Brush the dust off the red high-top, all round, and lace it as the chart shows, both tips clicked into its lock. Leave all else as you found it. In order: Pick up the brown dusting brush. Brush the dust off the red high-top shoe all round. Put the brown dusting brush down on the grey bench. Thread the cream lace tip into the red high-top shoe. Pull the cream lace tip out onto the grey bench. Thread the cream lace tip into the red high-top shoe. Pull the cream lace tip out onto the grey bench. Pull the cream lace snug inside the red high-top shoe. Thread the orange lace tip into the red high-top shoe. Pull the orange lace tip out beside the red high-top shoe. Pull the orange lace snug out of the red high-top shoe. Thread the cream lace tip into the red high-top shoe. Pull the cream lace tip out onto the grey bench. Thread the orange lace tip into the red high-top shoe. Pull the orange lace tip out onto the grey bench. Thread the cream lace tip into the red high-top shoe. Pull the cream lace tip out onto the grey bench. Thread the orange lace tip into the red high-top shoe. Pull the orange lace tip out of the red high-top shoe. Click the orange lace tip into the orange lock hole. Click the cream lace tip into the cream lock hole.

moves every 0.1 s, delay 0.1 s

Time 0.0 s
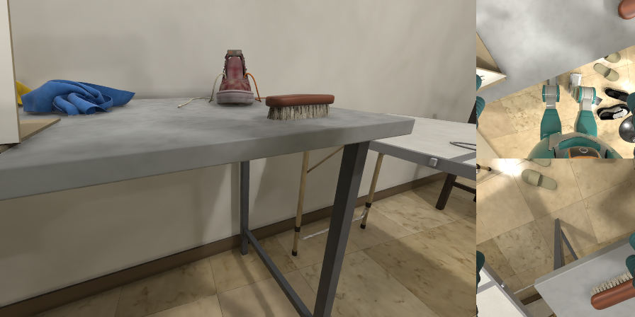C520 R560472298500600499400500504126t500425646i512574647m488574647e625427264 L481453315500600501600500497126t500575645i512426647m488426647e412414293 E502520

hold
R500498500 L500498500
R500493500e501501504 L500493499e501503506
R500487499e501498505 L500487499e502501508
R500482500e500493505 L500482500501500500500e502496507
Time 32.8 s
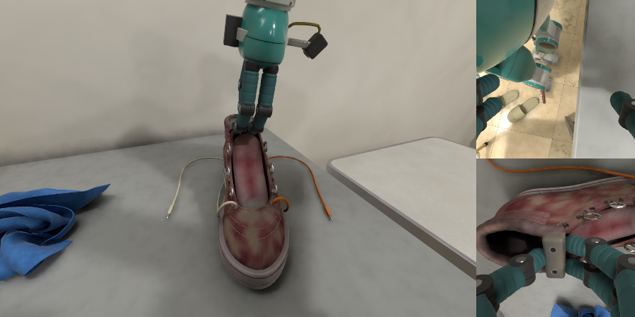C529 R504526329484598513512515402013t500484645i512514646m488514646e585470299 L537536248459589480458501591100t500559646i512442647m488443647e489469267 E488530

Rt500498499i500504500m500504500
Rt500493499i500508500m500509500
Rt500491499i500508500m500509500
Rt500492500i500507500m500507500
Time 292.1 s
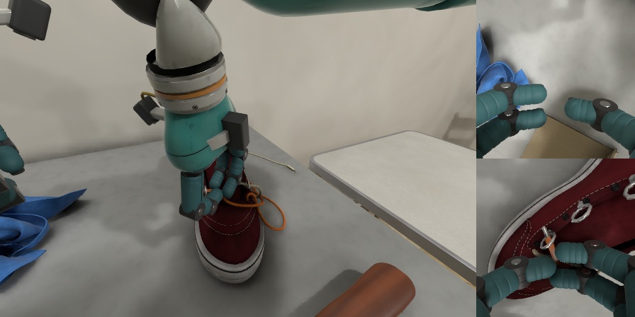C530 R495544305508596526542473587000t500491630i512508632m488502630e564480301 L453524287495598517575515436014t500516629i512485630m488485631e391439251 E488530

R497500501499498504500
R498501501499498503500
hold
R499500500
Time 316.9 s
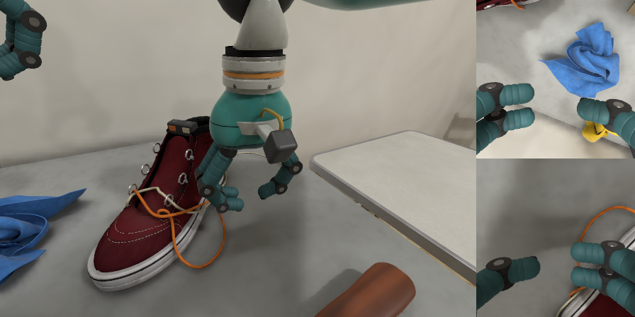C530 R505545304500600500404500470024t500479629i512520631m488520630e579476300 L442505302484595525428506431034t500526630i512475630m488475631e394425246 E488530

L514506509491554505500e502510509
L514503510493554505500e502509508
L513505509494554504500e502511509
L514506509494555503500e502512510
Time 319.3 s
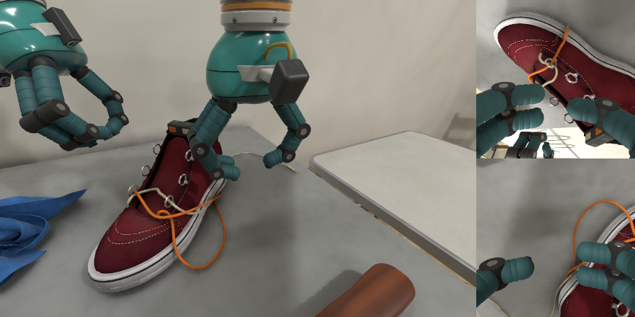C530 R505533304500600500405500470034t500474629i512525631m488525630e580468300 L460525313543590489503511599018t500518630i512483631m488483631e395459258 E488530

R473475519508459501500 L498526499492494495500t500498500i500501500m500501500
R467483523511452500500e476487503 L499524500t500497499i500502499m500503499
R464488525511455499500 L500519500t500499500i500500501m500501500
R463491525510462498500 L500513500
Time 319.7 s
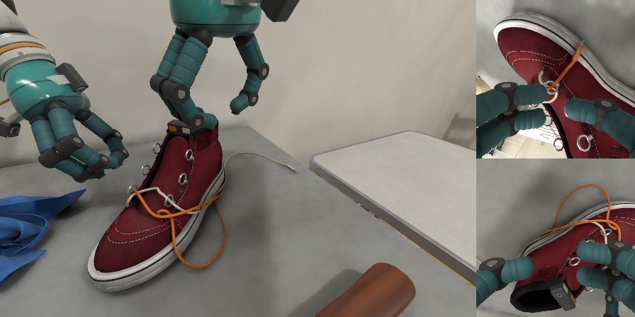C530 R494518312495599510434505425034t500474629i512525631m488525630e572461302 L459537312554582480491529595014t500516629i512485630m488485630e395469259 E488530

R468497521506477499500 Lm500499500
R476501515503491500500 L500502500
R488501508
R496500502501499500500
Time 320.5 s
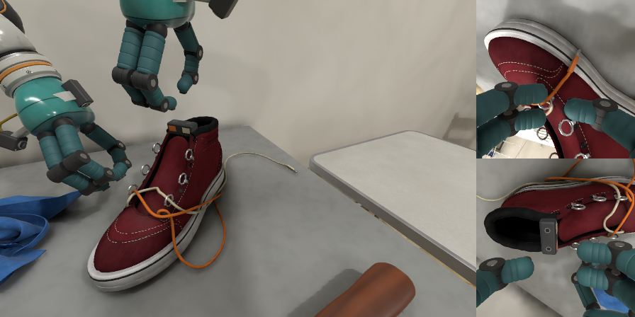C530 R480516322491598518467514407034t500474629i512525631m488525630e559460302 L459541312554582481491529595014t500516629i512485631m488485630e395471259 E488530

R500519508
R500527509
R500528509
R500521506
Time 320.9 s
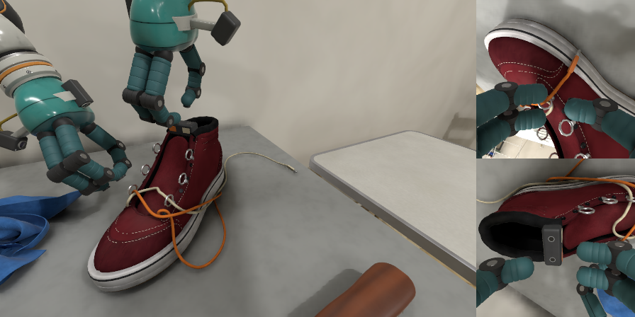C530 R480524325492598518466514407034t500474629i512525631m488525630e558464302 L459541312554582481491529595014t500516629i512485631m488485630e395471259 E488530

R500513502
hold
hold
R500500500
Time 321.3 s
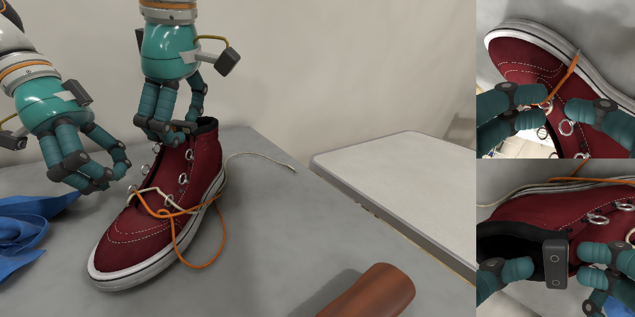C530 R480530326492598518466514407034t500474629i512525631m488525630e558468302 L459540312554582481491528595014t500516629i512485631m488485630e395471259 E488530

hold
Rt500506500i500496500m500496500
Rt500507500i500495500m500495500
Ri500495500m500495500
Ri500495500m500495500
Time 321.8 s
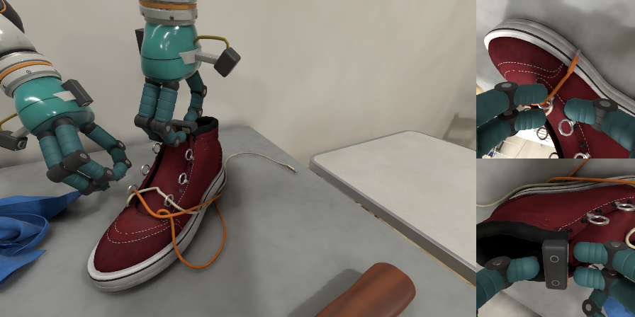C530 R480530326492598518466514407025t500479629i512521631m488521630e558468302 L459541312554582481491529595014t500516629i512485631m488485630e395471259 E488530

Ri500495500m500495500
Rt500502500i500495500m500495500
Rt500503500i500495500m500495500
Rt500503500i500501500m500495500
Rt500499500i500499500m500499500
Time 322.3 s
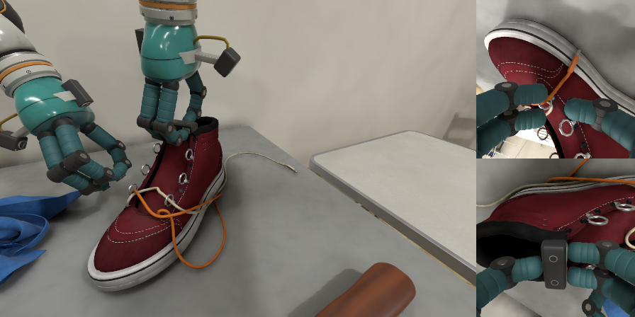C530 R480530326492598518466514407016t500482630i512516631m488515631e558468302 L459541312554582481491529595014t500516629i512485631m488485630e395471259 E488530

Rt500506496i500493497m500495497
Rt500514491i500487493m500488493
Rt500519487i500483490m500484490
Ri500484491
Rt500518488i500483490m500483490
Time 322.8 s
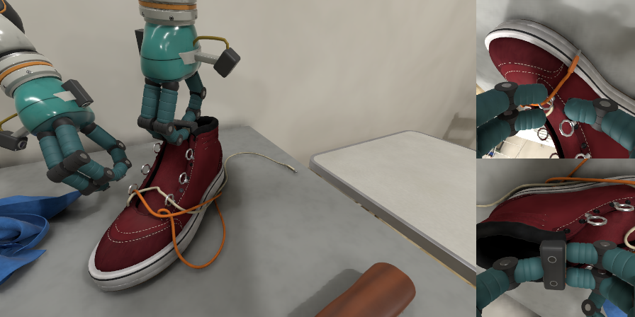C530 R480530326492598518466514407013t500484628i512514630m488514630e558468302 L459541312554582481491529595014t500516629i512485631m488485630e395471259 E488530

Ri500483491
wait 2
R503499500501500502500
R506499499502500505500
R511498497504500508500
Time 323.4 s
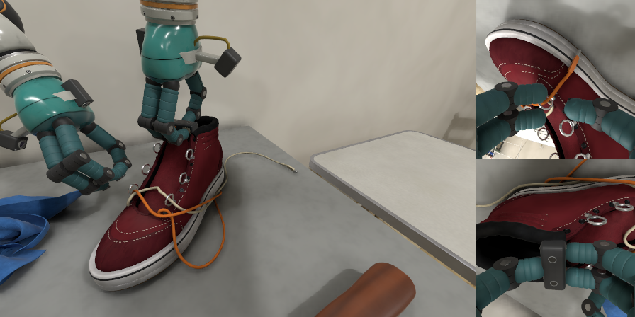C530 R480530326490598517466513407013t500484629i512515630m488514630e559468302 L459541312554582481491528595014t500516629i512485631m488485630e396471259 E488530

R515498496504500511500
R517498495504500513500e541503496
R517499495505499513500
R517500495505499513500
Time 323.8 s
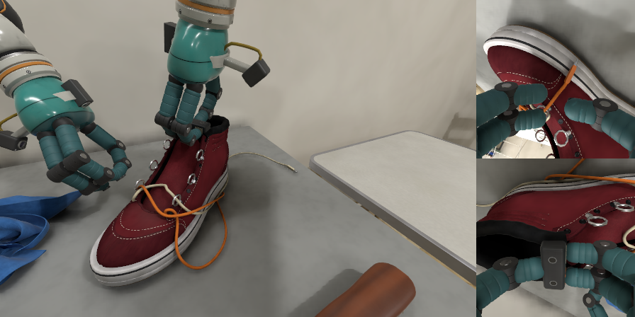C530 R485529325475594522463512408013t500484629i512515630m488514631e574470302 L459541312554582481491528595014t500516629i512485631m488485630e396471259 E488530

R517502495504500513500
R516503495504500512500
R515504496504499512500
R513504497504499509500
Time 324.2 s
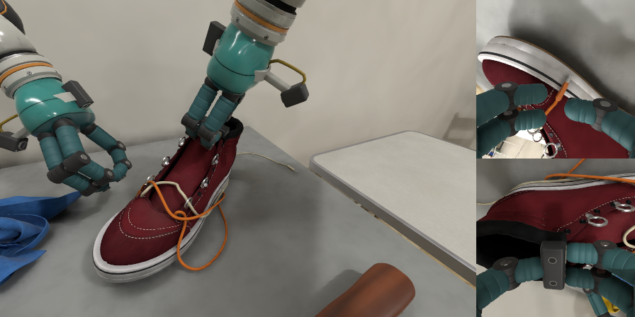C530 R491529323460588527461510408013t500484629i512514630m488513631e590473297 L459541312554582480491529595014t500516629i512485631m488485630e396471259 E488530

R509504497503500506500
R504503499502500503500
R501503500
hold
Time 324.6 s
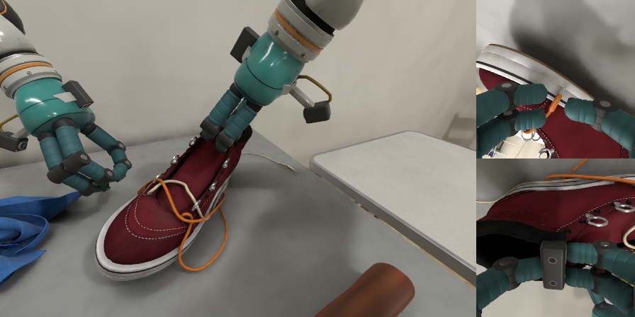C530 R495529321449580530460509409013t500484629i512514630m488513631e599476293 L459541312554582480491529595014t500516629i512485631m488485630e396471259 E488530

hold
L508493500501502498500t500502500i500498499m500498500
L515486499503505497500
L521487497504507496500e504494505
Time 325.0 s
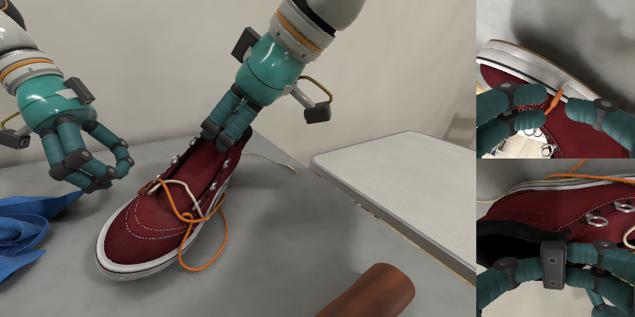C530 R495529321448580530461509409013t500484629i512515630m488513631e599476293 L462539312555581480494528596015t500517629i512485631m488484630e396471259 E488530

L522493497503507497500i500499500
L517501497502504498500
L509505498
L503505498
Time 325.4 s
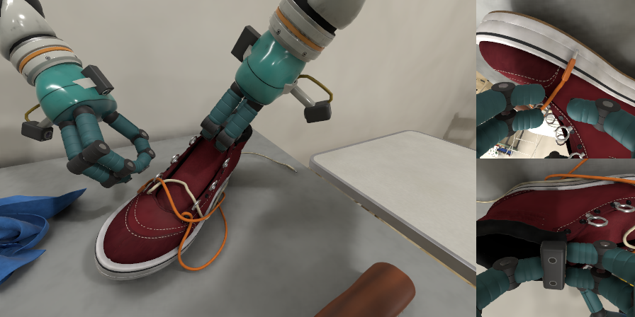C530 R495529321448580530461509409013t500484629i512515630m488513631e599475293 L469537310556580479502524597017t500518629i512483630m488483630e398470261 E488530

hold
hold
hold
L501502500
L502504499
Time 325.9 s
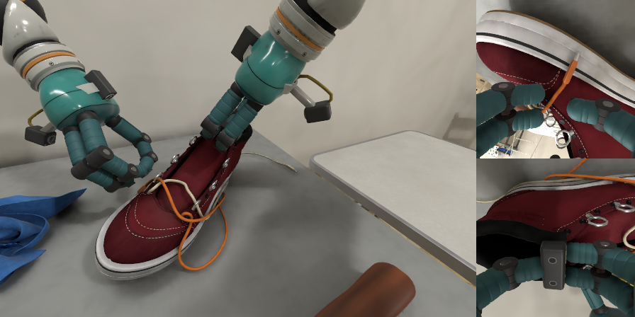C530 R495529321448580530461509409013t500484629i512515630m488513631e599476293 L470538310557580480502523597017t500518629i512483630m488483630e398470261 E488530

L503505499
L502505499
hold
Rt500518489m500483489
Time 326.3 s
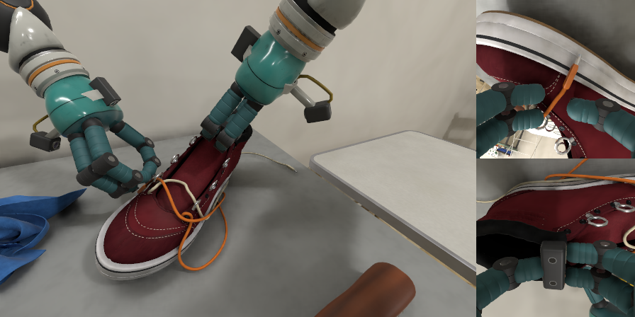C530 R495529321448580530461509409013t500484629i512514630m488513631e599476293 L471540310557580479502524597017t500518629i512483630m488483630e398472262 E488530

L501500500
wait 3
L500501500
L502503499
L503504499
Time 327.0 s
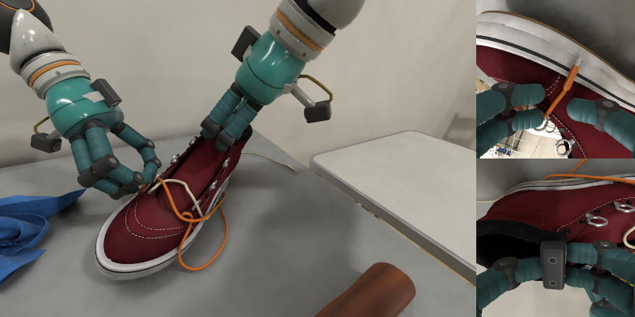C530 R495529321448580530461509409013t500484629i512514630m488513631e599476293 L471540309557580480502523597017t500518629i512483630m488483630e398472262 E488530

L503504499
R500500500500500500500 L500500500
Li500499501m500500501
hold
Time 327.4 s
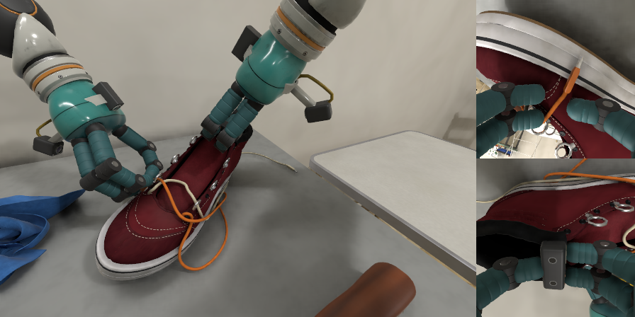C530 R496529321448580530461508408013t500484629i512514630m488513631e600475293 L471541309557580479502524597017t500518629i512483630m488483630e399472262 E488530

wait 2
Li500500501
Lt500495501i500504501m500505500
hold
Rm500482488 Li500505500m500505500
